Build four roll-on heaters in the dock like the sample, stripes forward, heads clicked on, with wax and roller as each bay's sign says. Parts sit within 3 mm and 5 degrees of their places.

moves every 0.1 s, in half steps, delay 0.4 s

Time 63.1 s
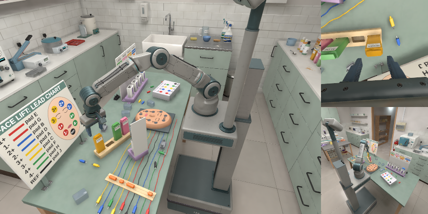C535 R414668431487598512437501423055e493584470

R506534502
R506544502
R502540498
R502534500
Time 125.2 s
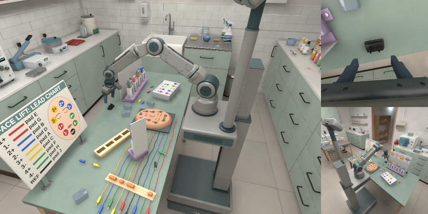C535 R403691541482598508461501408072e490590529

R500516496
R500534494502502500489
R500548494
R500548496
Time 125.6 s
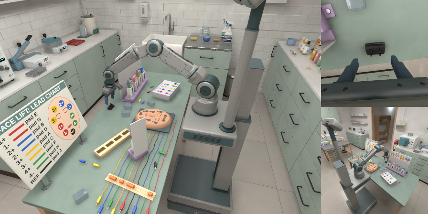C535 R403694541484598505468500405072e490592532

R500542500
R500532500
R500518500
R500506500
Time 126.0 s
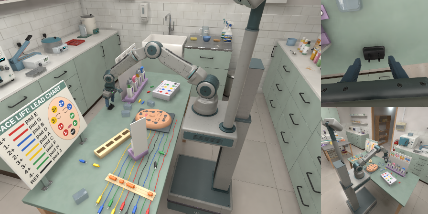C535 R403700540484598506467501406061e488595531

hold
R500500500500500500460
R500500500500500500460
R500500500500500500460
